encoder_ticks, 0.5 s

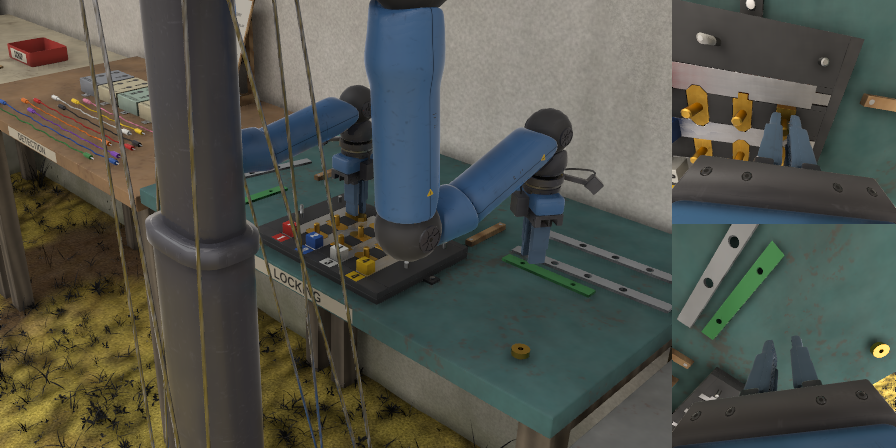R joints 4 -4 115 0 -111 -150, 401 -239 91, 0 0 -100, -56 -83 0, 21. L joints -9 -10 112 0 -102 -82, 369 172 46, 0 1 -100, 100 -1 0, 11. Torso joints 787. Base. Camera -710 -920 769, 61 65 -44, 73 -68 0
2095,2004,3352,2047,785,342,21,1945,1936,3327,2042,883,1119,11,787,0,0,2048

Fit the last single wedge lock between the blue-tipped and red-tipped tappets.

2095,2004,3352,2047,785,342,21,1944,1935,3313,2042,898,1120,26,787,0,0,2048
